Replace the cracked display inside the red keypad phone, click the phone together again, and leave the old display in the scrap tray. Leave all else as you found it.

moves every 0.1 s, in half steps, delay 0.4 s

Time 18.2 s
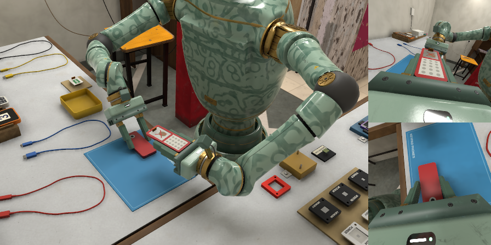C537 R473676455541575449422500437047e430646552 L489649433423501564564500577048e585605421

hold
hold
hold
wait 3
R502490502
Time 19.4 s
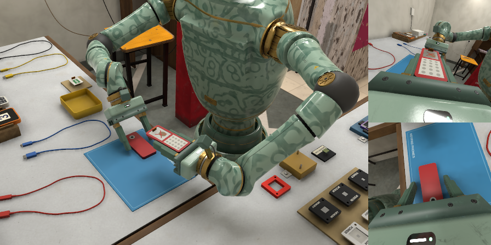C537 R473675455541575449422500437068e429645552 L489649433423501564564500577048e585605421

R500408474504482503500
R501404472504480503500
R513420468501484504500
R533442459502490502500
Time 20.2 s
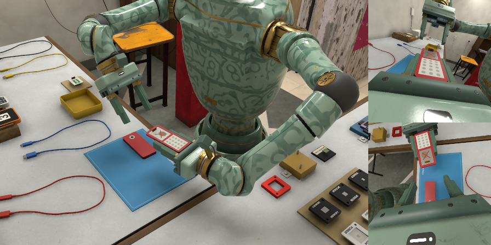C537 R474643446548578460435500424068e431622537 L489649433423501564564500577048e585605421

R502498498
hold
hold
hold
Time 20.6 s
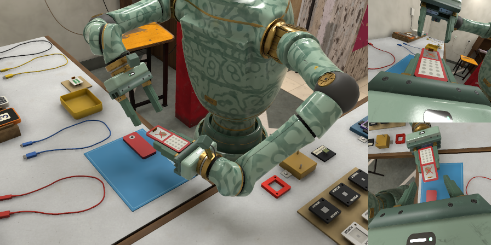C537 R481640440548579461437501423068e438618529 L489649433423501564564500577048e585605421

hold
R509508495500500500460
R516516488502500500500
R518520487
R516520488
R513520492
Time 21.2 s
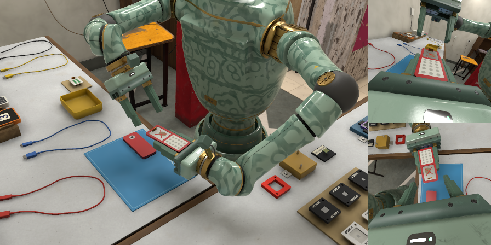C537 R481640440548578461437500423068e439619529 L489649433423501564564500577048e585605421

R511516494
R507508495
hold
hold
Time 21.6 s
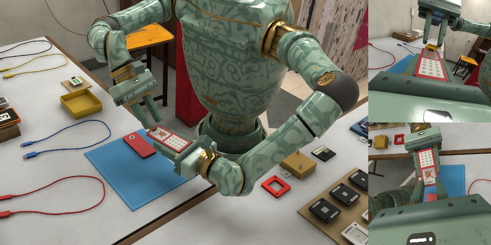C537 R484644437548579462437501423028e441620526 L489649433423501564564500577048e585605421

R500498502
R500498502500500502495
hold
R502498502500500500495
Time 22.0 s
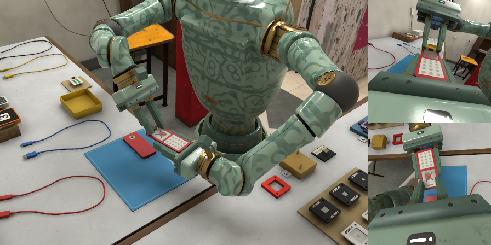C537 R486646436548579462437501423028e443621525 L489649433423501564564500577048e585605421

hold
R500498500500500500495
R500498500
R502498502500500500496
hold
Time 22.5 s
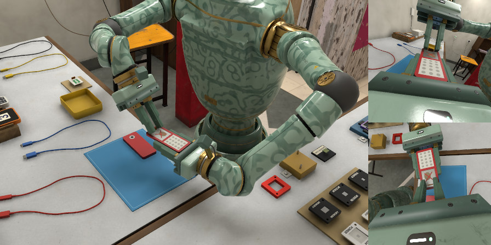C537 R486646436548579462437501423018e443621525 L489649433423501564564500577048e585605421

R500498500500500500496
R500488500500500500505
R499478504
R487472516
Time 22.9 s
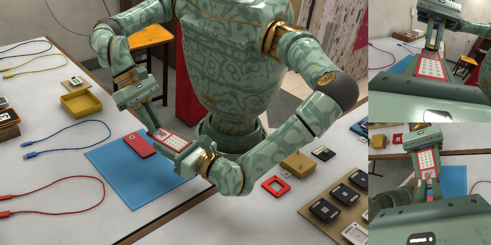C537 R486646436548579462437501423013e442621525 L489649433423501564564500577048e585605421

R470476534500502500500
R451492553
R436508568500502500500
R428518577500502500500
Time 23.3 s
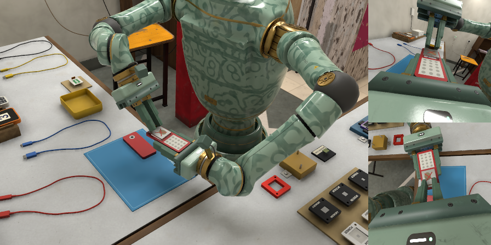C537 R485643436548579462437501423013e441619526 L489649433423501564564500577048e585605421

R428520577500502500500
R429520575
R428520577502502500500e460524581
R428520577e466522582
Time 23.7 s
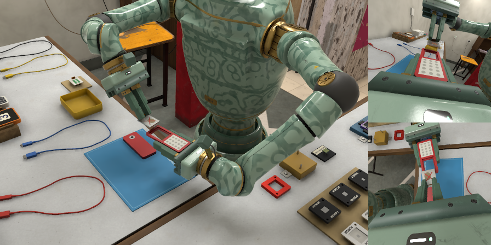C537 R474643448547579460435500424013e430621539 L489649433423501564564500577048e585605421

R428520577500502500500
R426520577500502500500
R429520575
R429520575502502500500
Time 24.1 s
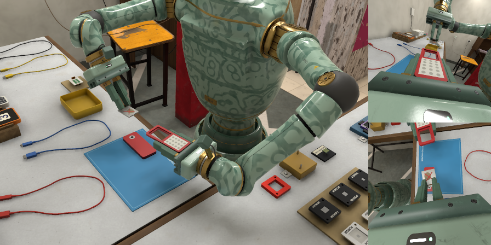C537 R461646461546579459434500425013e423625552 L489649433423501564564500577048e585605421

R429518575
R428518577500502500500
R429520575500502500500
R429520575500502500500
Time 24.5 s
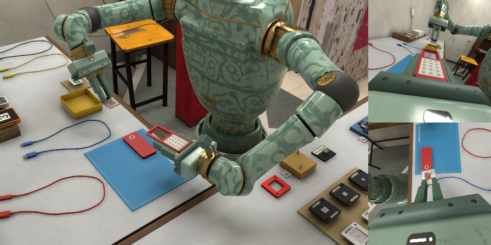C537 R445651477546579459433500426013e418628570 L489649433423501564564500577048e585605421

R429518573500502500500
R429516571
R438516567502502500500
R451514553
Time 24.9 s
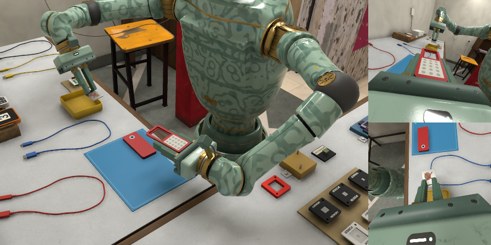C537 R430655493545579458431500427013e417628586 L489649433423501564564500577048e585605421

R465510537500502500500
R483504519
hold
hold
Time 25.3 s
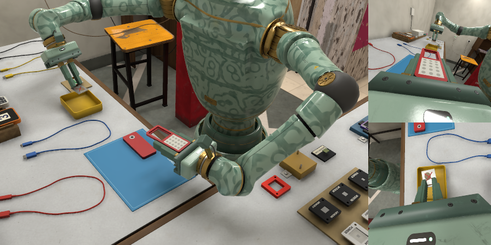C537 R416659508544579457431500428013e418626598 L489649433423501564564500577048e585605421

hold
hold
R510508491
R519520483
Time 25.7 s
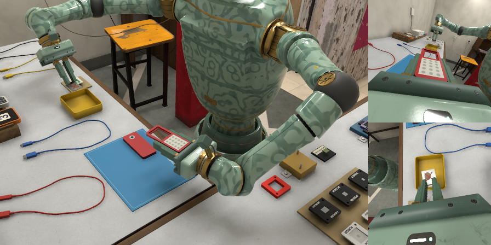C537 R411660513544579457430500429013e418626602 L489649433423501564564500577048e585605421

R526536476
R526544476
R519548483
R509546493
R502536500
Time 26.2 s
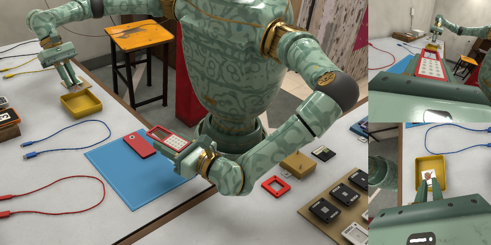C537 R413663510544579457430500429013e418628600 L489649433423501564564500577048e585605421

R500522502
R500510500
hold
hold
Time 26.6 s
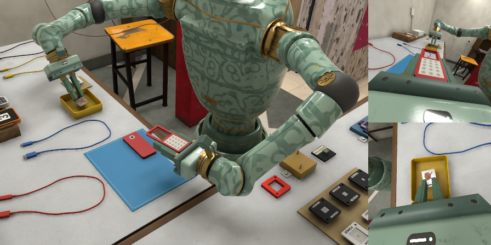C537 R417673507544579457430500429013e419632599 L489649433423501564564500577048e585605421

hold
R502498502500500500515
hold
hold
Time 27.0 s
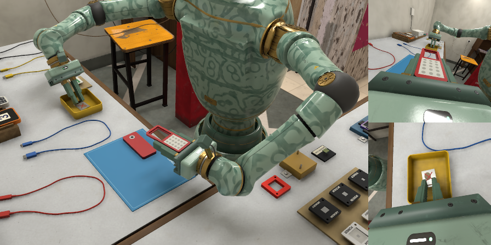C537 R417675507544579457430500429013e419633599 L489649433423501564564500577048e585605421

R500500500
R500490500
R500472500
R499454506
R496442513500502500500
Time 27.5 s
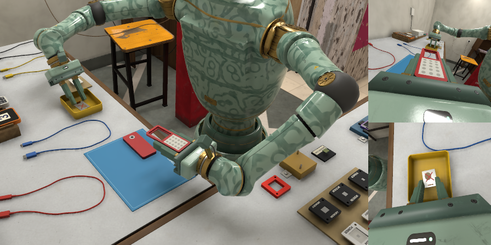C537 R417675507544579457430500429028e419633599 L489649433423501564564500577048e585605421

R489446533502502500500
R474462561502504502500
R464480583502506502500
R462490595502506502500
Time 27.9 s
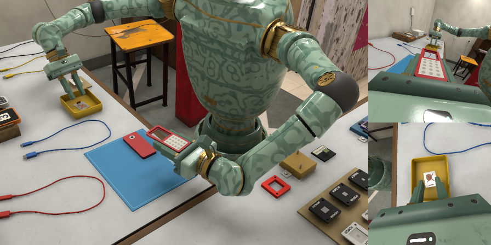C537 R416669508544579457430500429028e419631599 L489649433423501564564500577048e585605421

R462494595504506503500
R462496595504506503500
R460498593504506503500
R463500587504506503500
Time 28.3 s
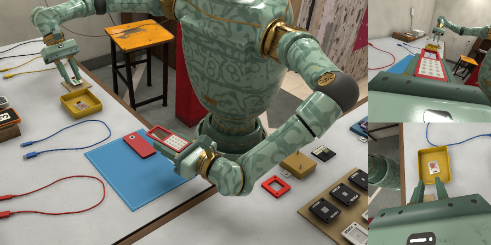C537 R410662521541580456427500431028e420626608 L489649433423501564564500577048e585605421

R478510561
R496526524
R506526499
R505514495
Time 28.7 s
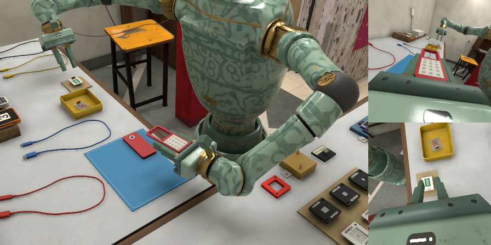C537 R402661541538581456424500435028e425621621 L489649433423501564564500577048e585605421

hold
hold
hold
hold
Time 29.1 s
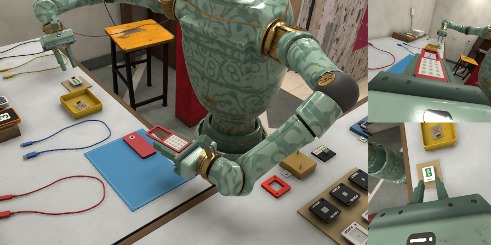C537 R401666546537582456424500436028e427619625 L489649433423501564564500577048e585605421

R507508495500502500500
R513520492
R516524490
R514522490
R510518489
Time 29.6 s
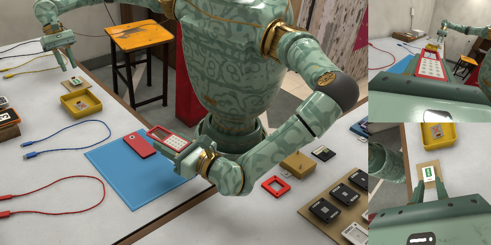C537 R401666545537582456423500436028e427620625 L489649433423501564564500577048e585605421

R508514491
R505508495
hold
hold
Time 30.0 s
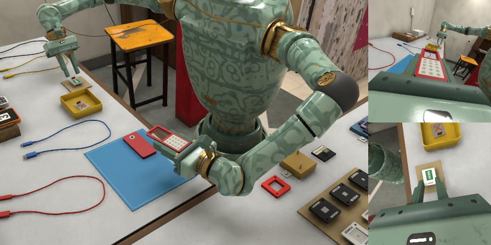C537 R404671543537582456423500436028e427621625 L489649433423501564564500577048e585605421

R502498502500502500495
hold
R500500500500500500495
R500500500
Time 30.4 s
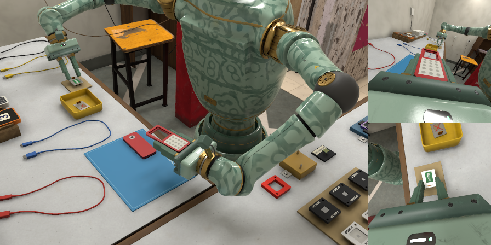C537 R404672542537582456423500436028e427621625 L489649433423501564564500577048e585605421

R500498500500500500495
hold
R502498500498500500496
hold
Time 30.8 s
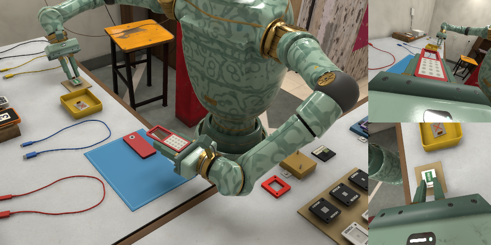C537 R404673542536582456423500437018e427621625 L489649433423501564564500577048e585605421

R500496502500500500496
R500480502
R502462498500500500505
R513448484500498500500
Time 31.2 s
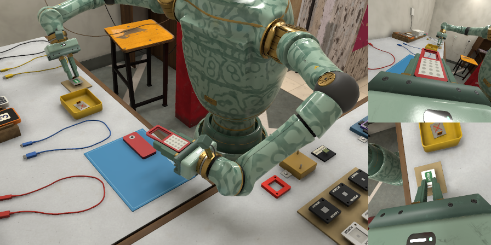C537 R404672542537582455423500437013e427621625 L489649433423501564564500577048e585605421

R526446468
R542456444500496500500
R555468426498496500500
R562476417496494499500e477510454
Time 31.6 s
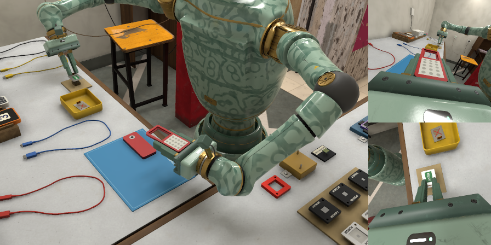C537 R405667542536582455423500437013e427620625 L489649433423501564564500577048e585605421

R563476415
R560476417496496501500
R563476415496496499500
R560476417498494500500
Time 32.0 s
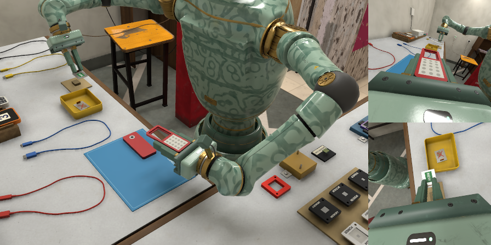C537 R414659529538582456424500435013e424621620 L489649433423501564564500577048e585605421

R561474415498496500500
R560476417496496499500
R562476417496496499500
R560476417496496499500
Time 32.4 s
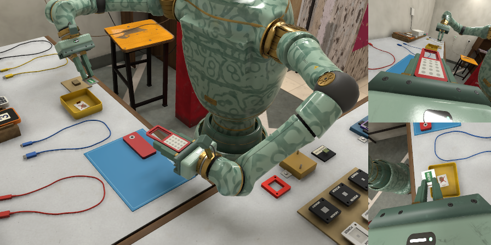C537 R428654509540581456427499431013e418625603 L489649433423501564564500577048e585605421

R562476417498496500500
R563474415498494502500
R563474415496494501500
R563476415496496499500
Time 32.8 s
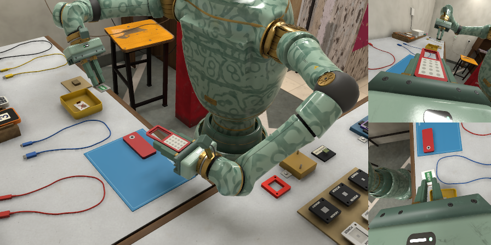C537 R440649493541580456429498429013e416626589 L489649433423501564564500577048e585605421

R560476417496496499500
R560474417496496499500
R561474415496496499500
R561476415496496499500
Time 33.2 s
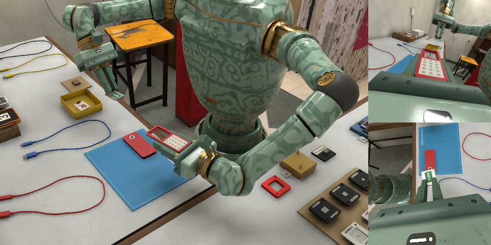C537 R454644473543579457432497427013e418624565 L489649433423501564564500577048e585605421

R560480417496496499500
R559488425
R558500433498498500500
R554510442
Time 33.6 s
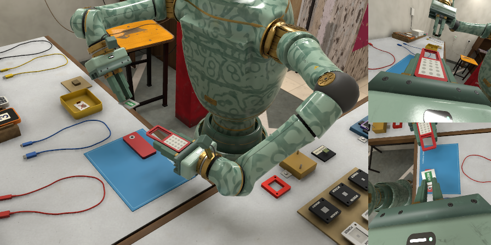C537 R467639456545579457435496424013e426620545 L489649433423501564564500577048e585605421

R547518451
R539522462
R529518470
R517510485
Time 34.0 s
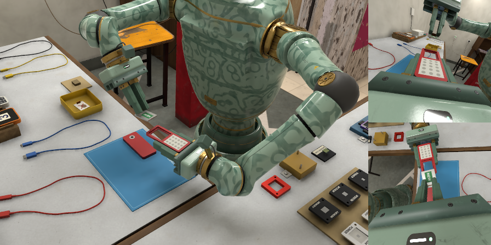C537 R478638442546578458436495423013e434618534 L489649433423501564564500577048e585605421

hold
hold
hold
hold
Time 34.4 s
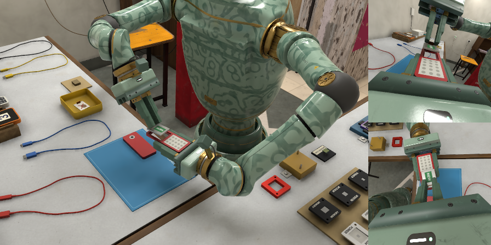C537 R486642434546578457436495423013e442619526 L489649433423501564564500577048e585605421

R503506505
R503512507500502500500
R503514507
R501510504
R499504504
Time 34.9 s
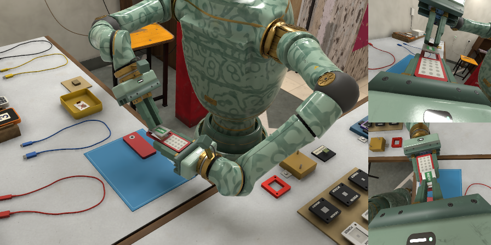C537 R486642434546578457436495423013e442619526 L489649433423501564564500577048e585605421

R499500506
R499498506
R499500506502500500500
R500502502508500501500
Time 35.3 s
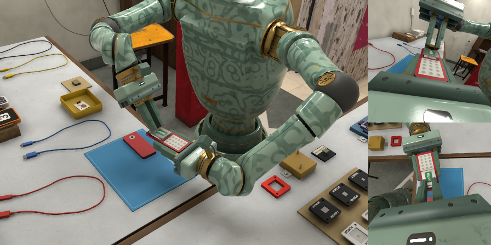C537 R486645435545578457436495424013e441621526 L489649433423501564564500577048e585605421

R500504502512500502500
R502504500514500502500
R502502500512500504500
hold
